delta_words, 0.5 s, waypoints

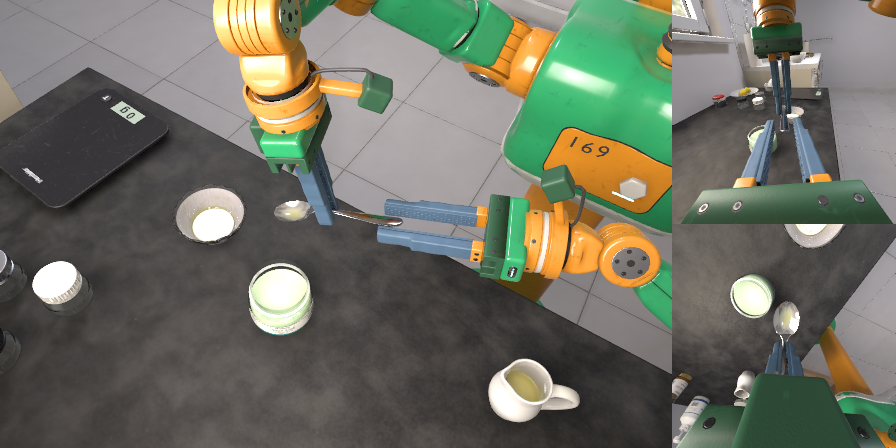R 2 436 334, 24 97 -7, 25 0 97, 5. L 74 430 314, -95 16 26, 27 0 96, 27. Camera 577, 2 81 58, 100 -3 0

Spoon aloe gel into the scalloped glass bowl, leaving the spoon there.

R down 1 open 23 L right 0 tipleft 1 close 27
